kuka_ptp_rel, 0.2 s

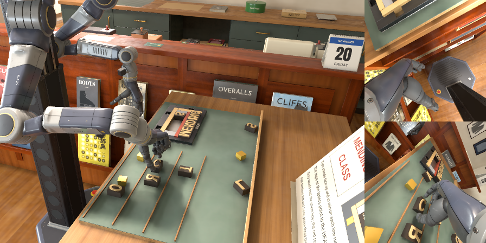R joints 75 36 -80 90 74 -80 -92, 435 -221 43, 26 4 -96, -4 100 3, 32, tips 15 14 124, 15 79 125, 6 43 74, -10 40 66, -21 39 60. L joints 20 -42 -15 125 0 -80 0, 163 126 -9, -52 -22 -82, -84 -4 54, 96, tips 15 12 123, 21 -106 124, 4 -106 125, -13 -107 122, -28 -104 102. Torso joints 673. Base. Camera 707 -953 645, -22 83 -51, 96 27 3

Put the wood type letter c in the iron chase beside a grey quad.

R: PTP_REL {A1 0.53, A2 -0.56, A3 -0.38, A4 -0.13, A5 -0.47, A6 0.36, A7 -0.16}
R: GRIP(32.2)
